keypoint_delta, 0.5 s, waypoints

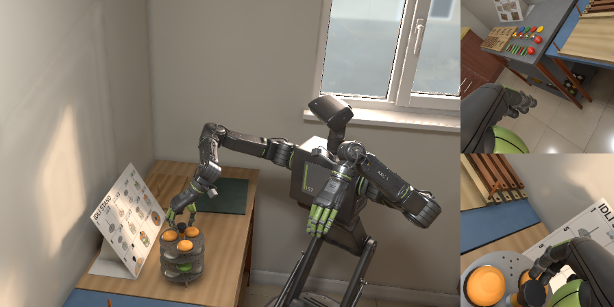R -142 966 1336, 0 100 1, -95 1 -32, 39, tips 14 20 124, 23 74 125, 6 74 125, -10 40 66, -22 39 60. L 290 771 1096, 0 100 0, 63 0 78, 96, tips 15 12 123, 21 -106 124, 4 -106 125, -13 -107 122, -28 -104 102. Base. Camera 1194, 1 45 89, 100 -3 0

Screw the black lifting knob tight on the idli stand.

R500500501459500531539499464t500499500i500501500m500500500r500500500l500500500 L500501499 B500500500
